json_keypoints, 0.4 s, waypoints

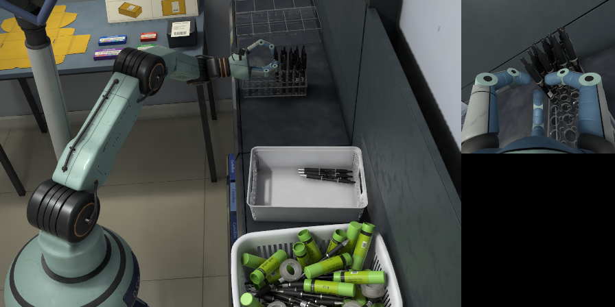R 486 606 93, 99 11 2, 8 -50 -86, 26, tips 0 -21 132, 18 10 133, -18 11 133. Base. Camera 434 -744 1012, -7 72 -69, 100 1 -8
{"arm": {"points": [367.0, 591.9, 89.9, 484.4, 616.9, 112.4, 488.0, 594.4, 73.0], "thumb": [0.0, -20.8, 132.5], "index": [17.9, 10.4, 132.7], "middle": [-17.9, 10.6, 132.6]}, "base": [0.0, 0.0, 0.000]}

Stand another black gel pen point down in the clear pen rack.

{"arm": {"points": [348.1, 570.2, 115.3, 469.2, 577.8, 129.5, 466.6, 558.8, 87.7], "thumb": [0.0, -20.8, 133.2], "index": [17.6, 10.3, 132.7], "middle": [-17.8, 10.5, 132.6]}}
